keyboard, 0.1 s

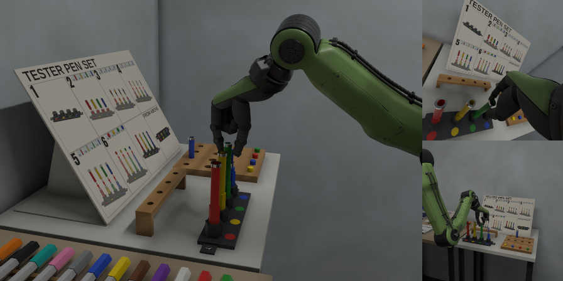R 39 226 656, -2 100 2, -71 -3 70, 9, tips 13 30 125, 19 62 127, 7 44 75, -10 41 66. Camera 1208, 1 31 95, 100 -3 0

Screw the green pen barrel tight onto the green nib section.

> x8 thumb -1 2 0 index 1 -2 0
